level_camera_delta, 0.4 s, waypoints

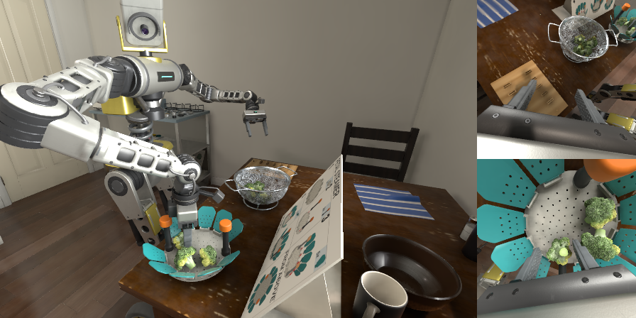R -141 427 500, -7 100 5, 27 7 -96, 61. L 100 282 1059, 19 76 -62, -96 0 -29, 76. Base. Camera 484, 0 37 93, 100 -1 0

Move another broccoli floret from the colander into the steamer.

R513413516500497499500 L500500500 B500500500
